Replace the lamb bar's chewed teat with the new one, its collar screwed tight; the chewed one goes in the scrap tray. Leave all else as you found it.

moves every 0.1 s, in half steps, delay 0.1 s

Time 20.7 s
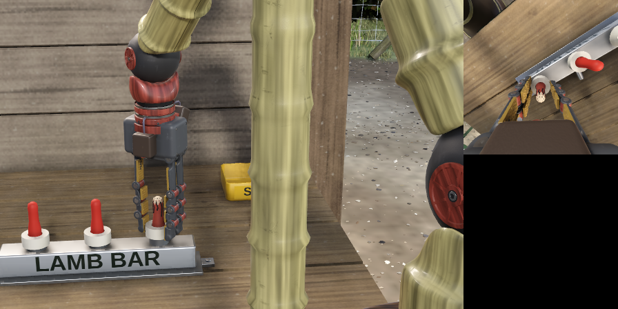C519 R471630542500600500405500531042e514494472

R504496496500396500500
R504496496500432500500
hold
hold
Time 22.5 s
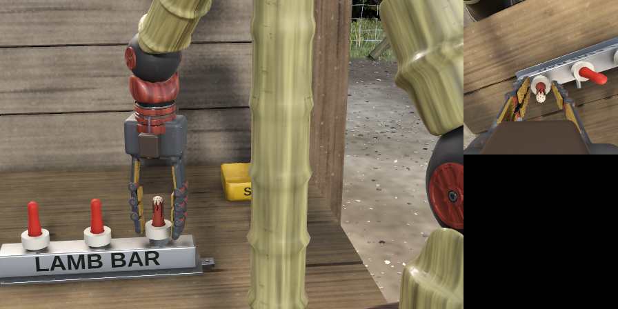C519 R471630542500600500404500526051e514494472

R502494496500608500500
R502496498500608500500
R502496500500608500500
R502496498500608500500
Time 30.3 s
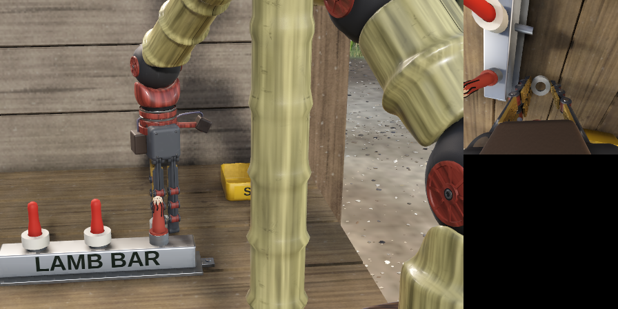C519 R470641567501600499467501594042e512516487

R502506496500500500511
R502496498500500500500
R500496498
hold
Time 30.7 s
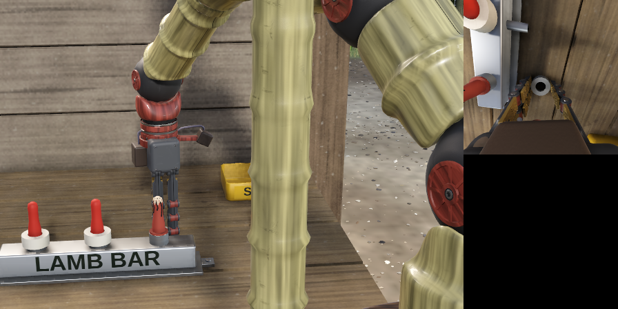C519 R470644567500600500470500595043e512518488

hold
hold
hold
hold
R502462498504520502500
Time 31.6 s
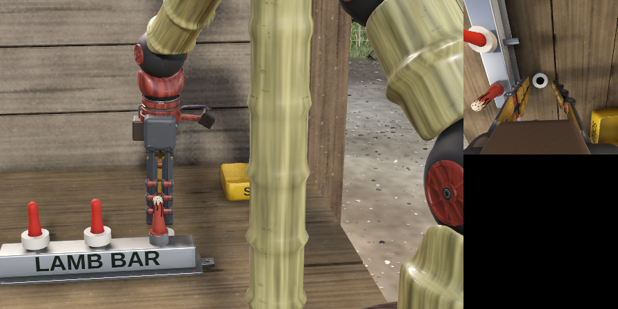C519 R470630566495600507503493600053e514507483

R506382443516584527500
R508408419512582529500
R511434405508576531500
R511476411506562528500
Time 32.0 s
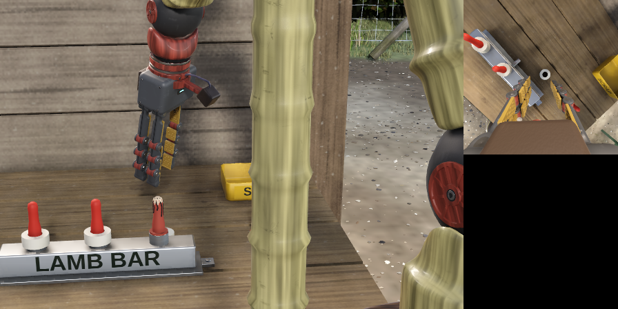C519 R471608553485596525558488580043e522483464

R509508431504550524500
R505544462501538520500
R501560486499530516500
R502562496499516510500
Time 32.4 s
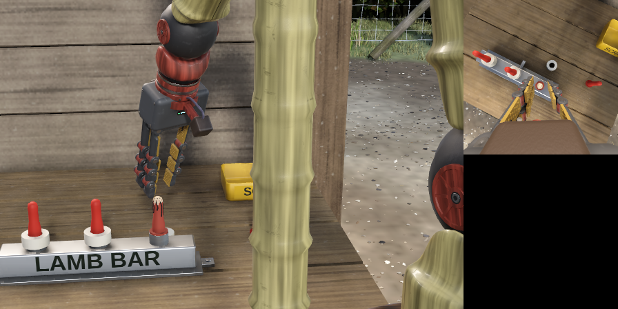C519 R472612541479592534583498556032e526475453

R502550498500506504500
R504528494
hold
R502494498
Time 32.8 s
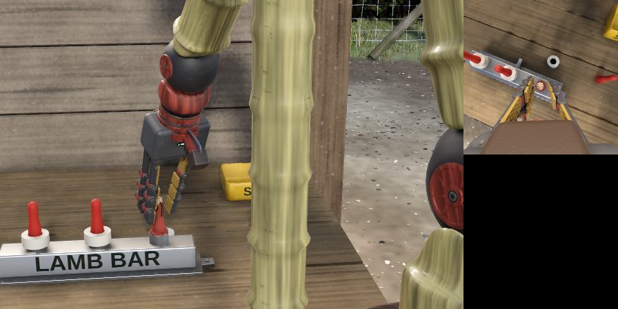C519 R472622541479591535586500552032e523481456

hold
hold
hold
hold
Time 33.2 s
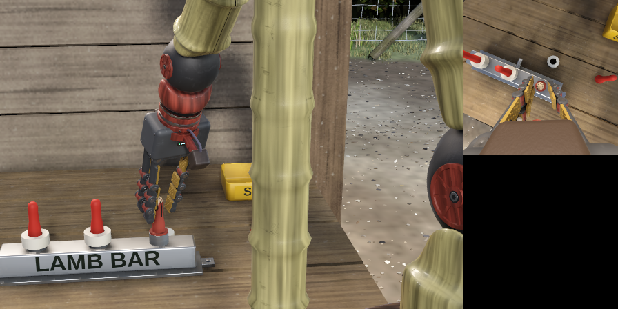C519 R472621541479591535585500552032e523481457

R502496498
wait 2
R502498500500500500477
hold
R502496498
hold
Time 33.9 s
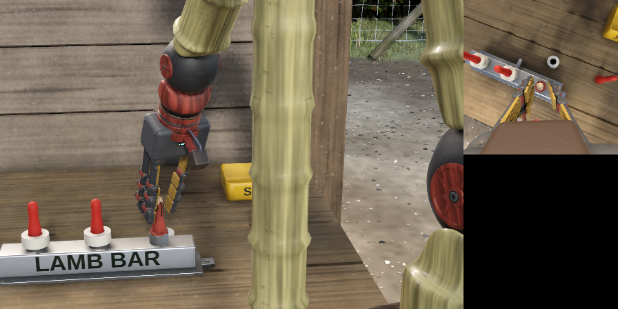C519 R472622542479591535585500552032e523481457

hold
hold
hold
hold
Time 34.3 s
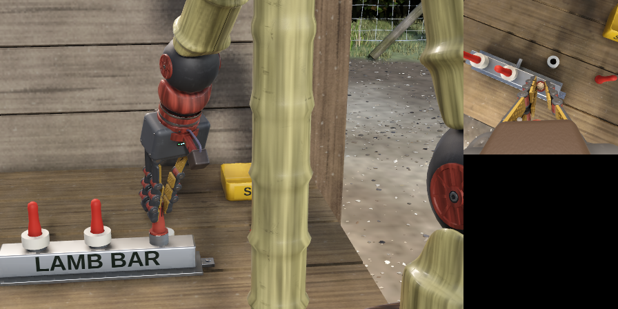C519 R472621541479591535585500552016e523481457

hold
hold
R502480500
R504454502500502500500
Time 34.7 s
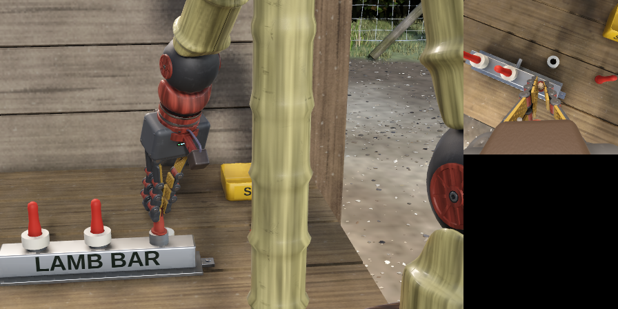C519 R472621541479591535585500552012e523481457

R511438515500504500500
R523444534500508500500
R534470558498510500500
R542492581500510500500
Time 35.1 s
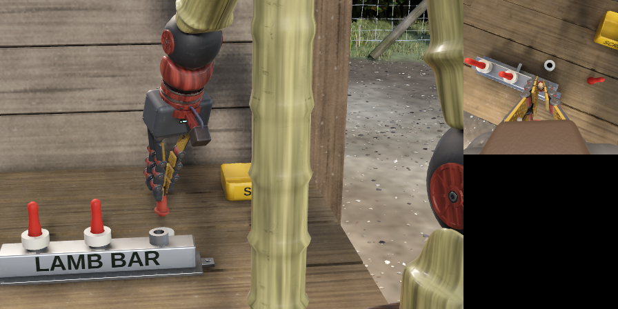C519 R474612545480591536587500550011e526477454

R549508593500510500500
R556512602500512500500
R560508608500514500500
R562510610502514500500
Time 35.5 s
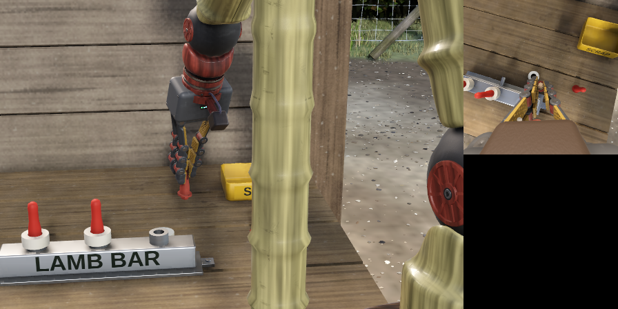C519 R483613563482592536590501543011e529482464

R562510610502512500500
R562512608502512500500
R560510610502514500500
R560512610504514500500
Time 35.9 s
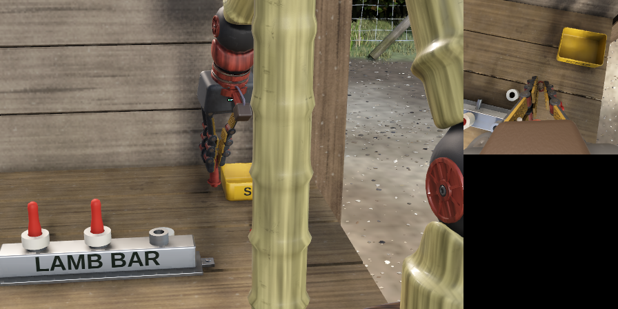C519 R495616586485592537594501535011e533492478

R560510610504514500500
R560512610502514500500
R558510606502514500500
R556510600504512500500
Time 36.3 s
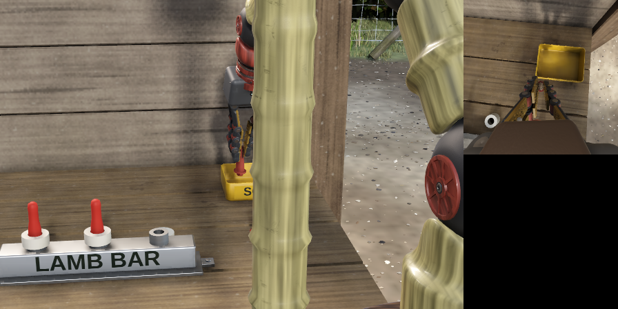C519 R507619608489592538597501526011e537506491

R546506585504510500500
R535504564504508500500
R523500536
R511496513
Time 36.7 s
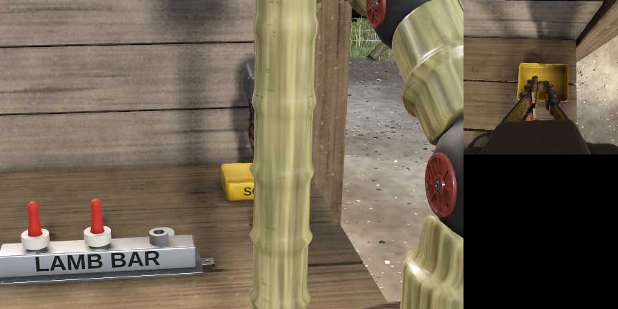C519 R517622626492592539598500518011e540522501

hold
hold
hold
hold
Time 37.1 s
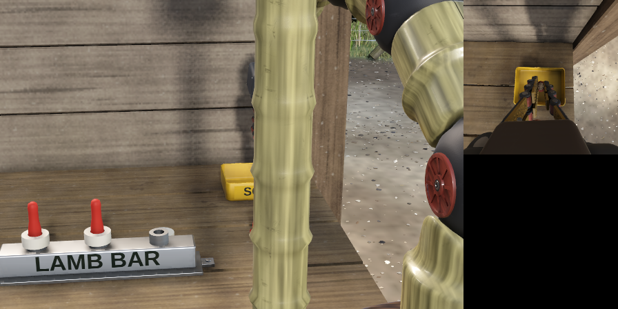C519 R518621629493591540598500518011e541523502

hold
R502528498
R502558496
R502572496
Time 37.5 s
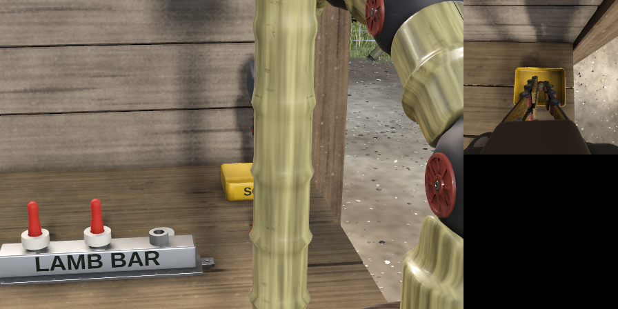C519 R518623629493591541598500518011e541524502

R502550498
R502522496
R502504494500500500524
hold
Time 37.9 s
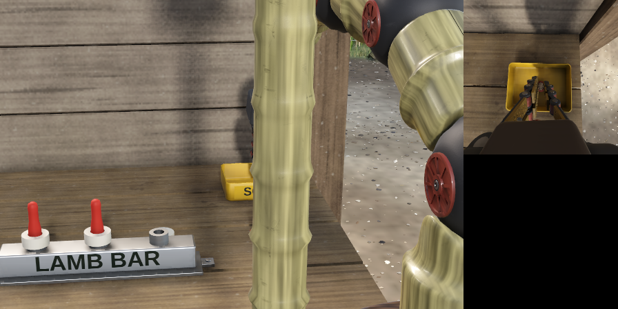C519 R518635629493591540598500518011e540531504

hold
hold
hold
R504496496
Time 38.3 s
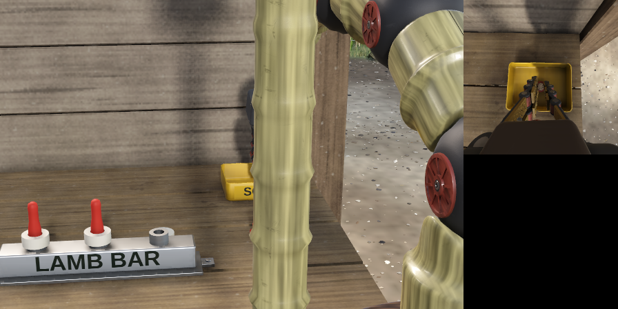C519 R518635629493591540598500518015e540532504

hold
hold
hold
hold
hold
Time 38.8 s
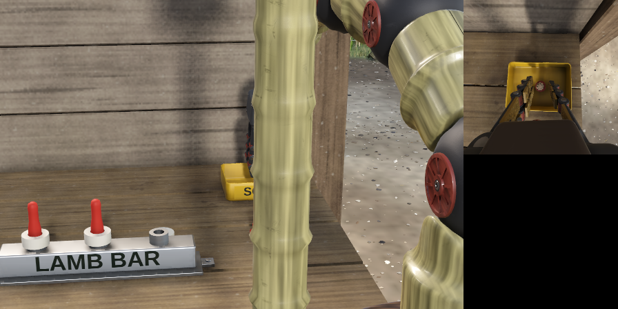C519 R518635629493591540598500518035e540532504

hold
R502494494
hold
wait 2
R502464498502488494500
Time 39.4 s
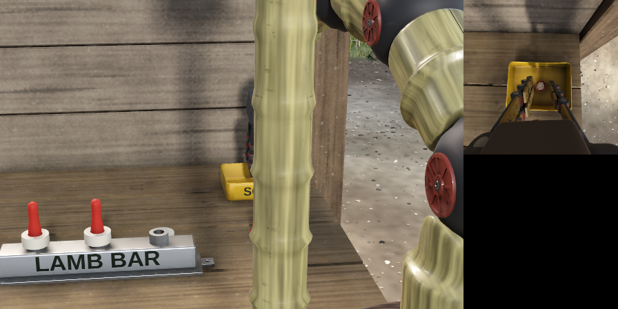C519 R518635628493591540598500518035e540531504

R502432496501474488496
R501410486499464484500
R502422468491464485500
R500450444487462483500
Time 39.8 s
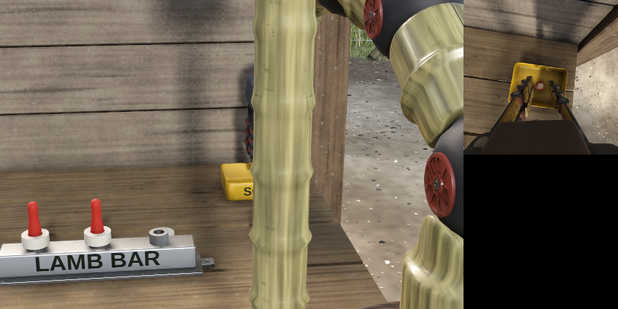C519 R518627628493591540596494529035e540524502

R496478422485460483500
R494502394483454481500
R495510376479448482500
R494514366477442482500
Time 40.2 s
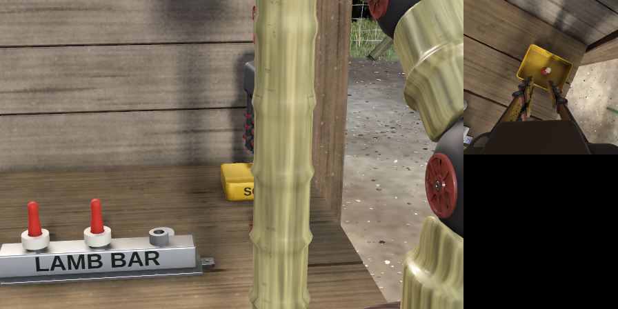C519 R517619613495596528580487558031e539513497

R494514364475440484500
R494514368475442486500
R495514378475446490500
R497510404479456493500
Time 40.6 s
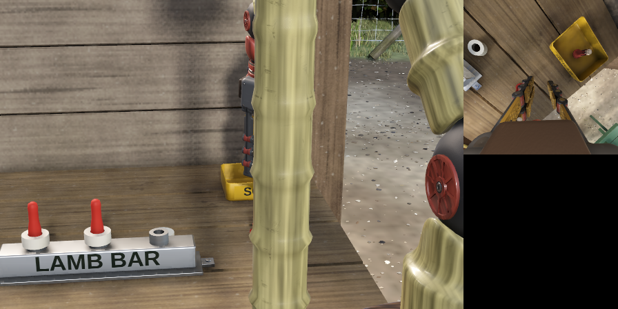C519 R515622587498599512549491587031e538502489

R499508430484468495500
R499502464490484499500
R501500484
R502498496498500500500
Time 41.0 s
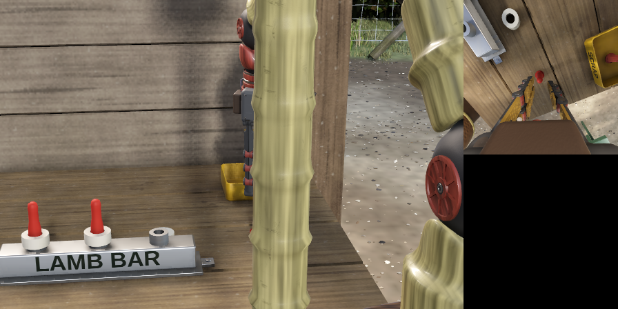C519 R514624572500600501527499596031e536498486

hold
hold
R500522500
R500548500
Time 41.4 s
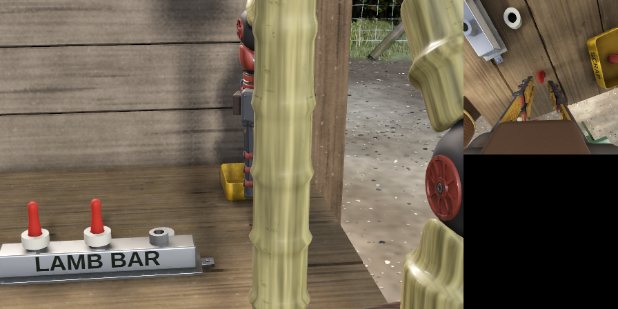C519 R514624572500600500527500596031e536498486

R500560498
R500544500
R502522498
hold
